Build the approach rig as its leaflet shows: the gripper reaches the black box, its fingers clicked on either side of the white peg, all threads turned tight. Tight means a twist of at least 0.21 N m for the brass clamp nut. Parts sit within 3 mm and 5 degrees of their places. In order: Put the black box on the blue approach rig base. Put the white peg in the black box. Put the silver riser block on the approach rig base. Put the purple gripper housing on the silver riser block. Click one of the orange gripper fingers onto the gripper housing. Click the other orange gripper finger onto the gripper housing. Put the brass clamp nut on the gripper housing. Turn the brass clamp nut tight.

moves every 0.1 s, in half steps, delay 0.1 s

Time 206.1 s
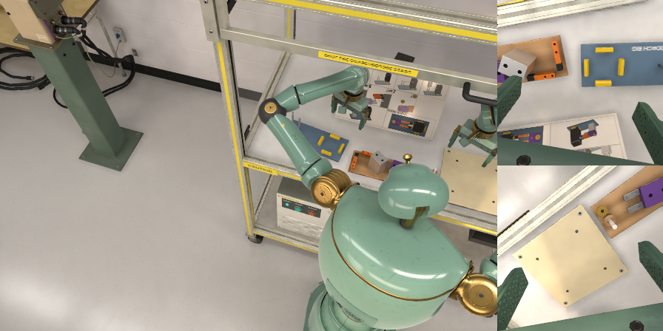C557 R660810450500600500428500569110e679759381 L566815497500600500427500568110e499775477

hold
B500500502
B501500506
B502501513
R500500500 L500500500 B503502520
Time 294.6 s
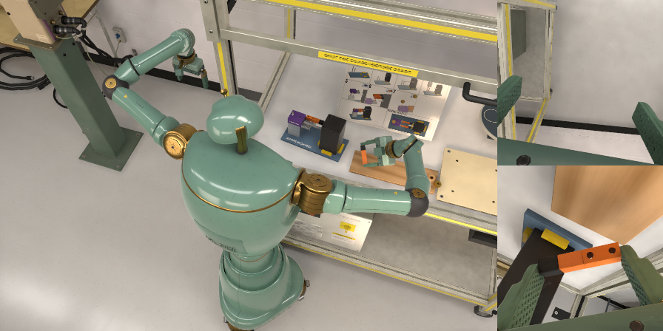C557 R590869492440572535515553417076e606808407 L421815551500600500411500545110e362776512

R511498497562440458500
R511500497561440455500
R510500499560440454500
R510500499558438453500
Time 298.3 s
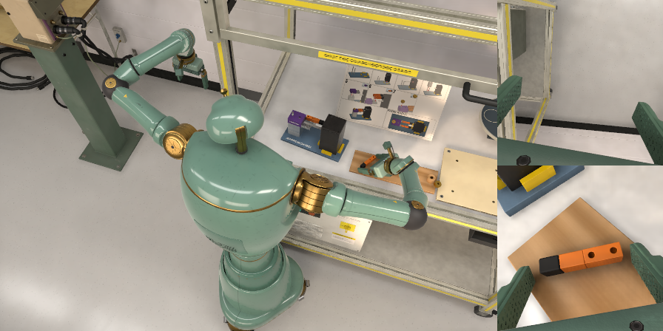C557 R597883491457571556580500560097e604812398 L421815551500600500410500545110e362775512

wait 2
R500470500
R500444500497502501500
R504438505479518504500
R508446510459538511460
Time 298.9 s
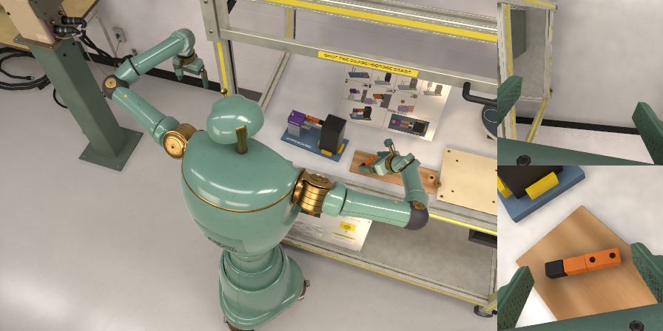C557 R597877491457571556580501560097e604810396 L421815551500600500411500545110e362775512

R511468513448554513460
R514486515445562511460
R515492514445568507478
R515492514447570504500
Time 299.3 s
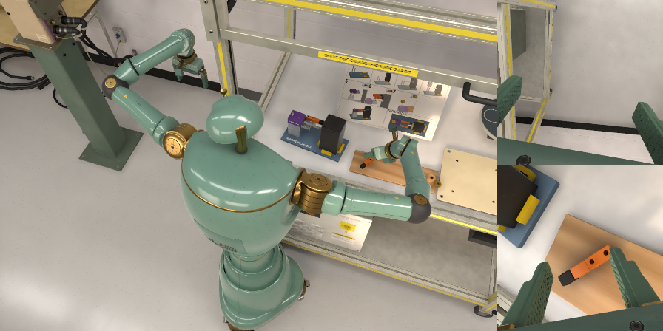C557 R599870494468585541594524523055e606806402 L421815551500600500410500545110e362775512

R515494514452572499500
R515492514454576496500
R515492514457576491500
R513492513461574487500
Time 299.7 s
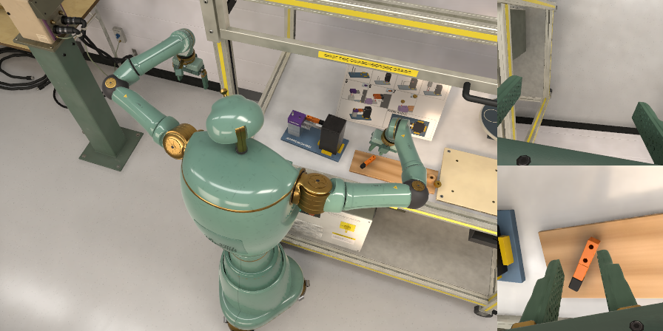C557 R603868496485597520590522462034e606805414 L421815551500600500411500545110e362775512

R510492511470562484500
R508494507479546488500
R503496502490524494500
R500498500497508498500
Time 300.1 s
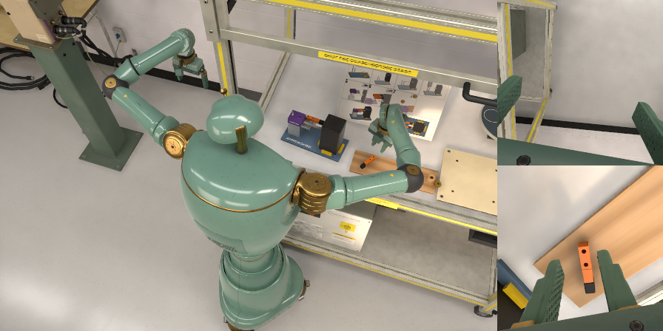C557 R605867499499600501563502423034e605803426 L421815551500600500411500545110e362775512

hold
R500500500
R498502499
R492514493
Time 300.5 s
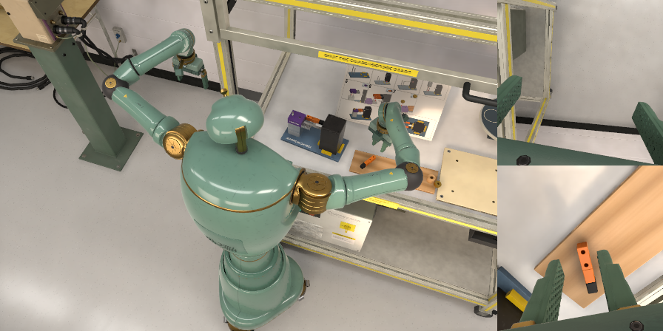C557 R605867499500600500560500420034e605803428 L421815551500600500410500545110e362775512

R485530486
R478546482
R476554481
R483552485
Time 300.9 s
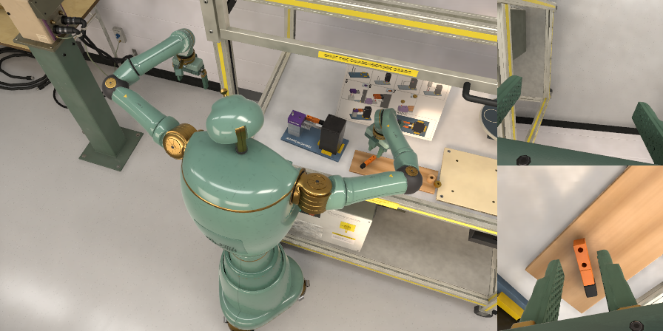C557 R602874496500600500560500420034e605806426 L421815551500600500410500545110e362776512

R491546492
R497536498
R500522500
R500510500
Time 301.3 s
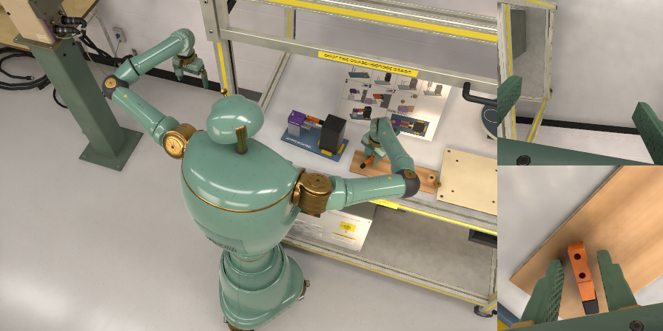C557 R600883495500600500561500420034e604811425 L421815551500600500410500545110e362776512

hold
hold
R500500500500500500472
hold
hold
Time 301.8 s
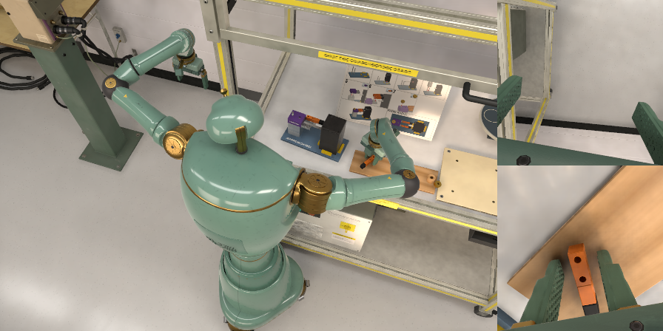C557 R600884495500600500561500420023e604811426 L421815551500600500411500545110e362776512

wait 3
R499500497
hold
hold
R500500500
hold
R500494500
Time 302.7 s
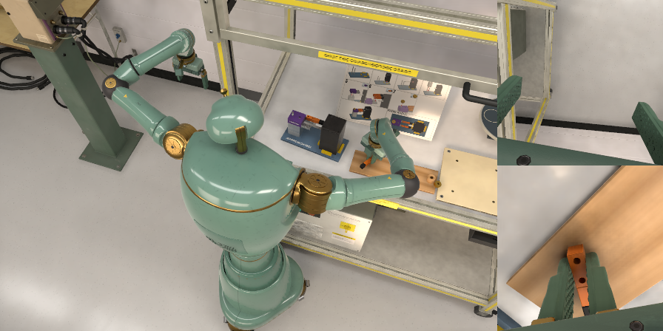C557 R600884495500600500561500420013e604811425 L421815551500600500411500545110e362775512

R498466499500498500500
R495434501500494500500
R481404505500484500500
R467386509500474500500
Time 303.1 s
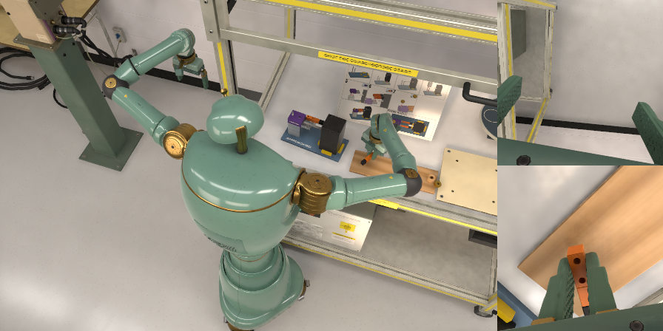C557 R599875495500600500563500423013e605808425 L421815551500600500410500545110e362776512

R459378511498468499500
R455378513497464501500
R447386515497456501500
R433398519499446502500
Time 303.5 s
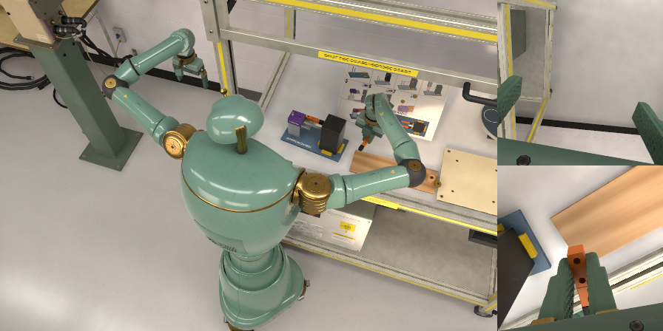C557 R590849498500600500581500441013e605797427 L421815551500600500410500545110e362775512

R410432526500428500500
R387466534500410500500
R375488538500402500500
R375498538500400500500
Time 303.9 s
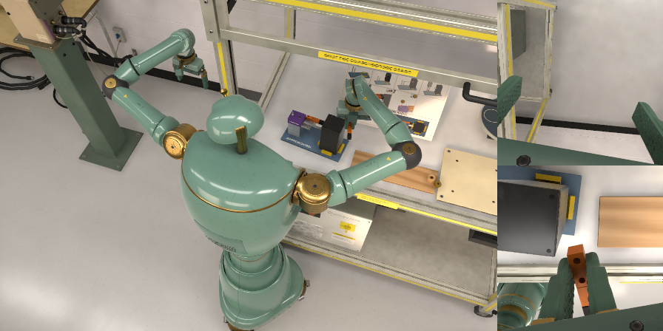C557 R570836504501600500600499495013e602788438 L421815551500600500410500545110e362775512

R376508536500402500500
R379522536499404502500
R393550532499414502500
R407574529501424503500
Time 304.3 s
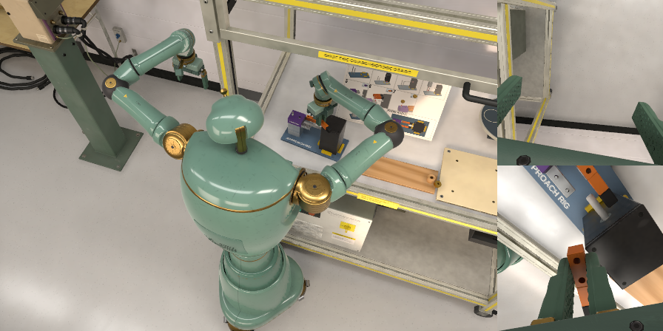C557 R544840513501600499578500563013e591785456 L421815551500600500411500545110e362775512

R431572519501444503500
R452556514502462501500
R475530506502480501500
hold
